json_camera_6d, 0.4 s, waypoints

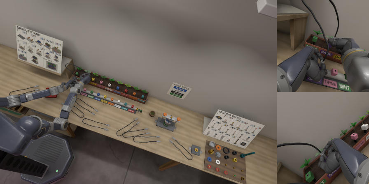R -516 -174 1593, -37 -57 73, 92 -30 24, 2, tips 18 34 106, 19 56 108, 7 45 63, -10 43 56, -22 42 51. L -569 -61 1586, 75 25 62, 13 85 -51, 1, tips 18 -34 106, 19 -55 107, 7 -45 63, -10 -43 56, -22 -41 51. Base. Camera 1471, 15 -51 -85
{"right": {"position": [-0.516, -0.174, 1.593], "rotation": [-0.085, -0.761, -0.643, 0.923, -0.302, 0.237], "gripper": 0.002, "thumb": [0.018, 0.034, 0.106], "index": [0.019, 0.056, 0.108], "middle": [0.007, 0.045, 0.063], "ring": [-0.010, 0.043, 0.056], "little": [-0.022, 0.042, 0.051]}, "left": {"position": [-0.569, -0.061, 1.586], "rotation": [0.655, -0.455, -0.603, 0.127, 0.853, -0.506], "gripper": 0.001, "thumb": [0.018, -0.034, 0.106], "index": [0.019, -0.055, 0.107], "middle": [0.007, -0.045, 0.063], "ring": [-0.010, -0.043, 0.056], "little": [-0.022, -0.041, 0.051]}, "base": [0.000, 0.000, 0.000]}

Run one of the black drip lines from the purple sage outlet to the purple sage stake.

{"right": {"position": [-0.521, -0.161, 1.614], "rotation": [-0.097, -0.742, -0.664, 0.927, -0.309, 0.211], "gripper": 0.000, "thumb": [0.020, 0.050, 0.098], "index": [0.022, 0.040, 0.096], "middle": [0.007, 0.044, 0.064], "ring": [-0.010, 0.042, 0.057], "little": [-0.022, 0.042, 0.051]}, "left": {"position": [-0.572, -0.049, 1.604], "rotation": [0.669, -0.433, -0.604, 0.128, 0.868, -0.481], "gripper": 0.000, "thumb": [0.021, -0.050, 0.097], "index": [0.022, -0.040, 0.098], "middle": [0.007, -0.045, 0.063], "ring": [-0.010, -0.042, 0.056], "little": [-0.021, -0.041, 0.051]}, "base": [0.000, 0.000, 0.000]}
